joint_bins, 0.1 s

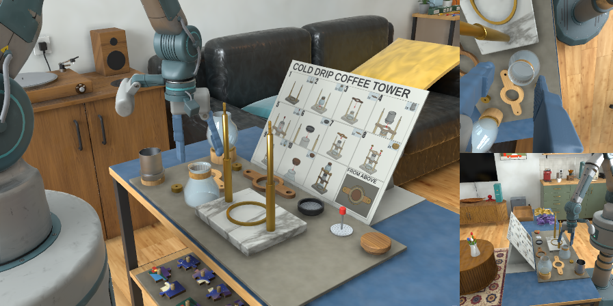R joints -32 34 116 2 30 -35, 436 260 127, -2 1 -100, -91 42 2, 68. Torso joints 202. Base. Camera 44 -644 542, 45 80 -39, 86 -50 -4

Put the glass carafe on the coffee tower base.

128 130 128 128 126 128 193 128 128 128 128
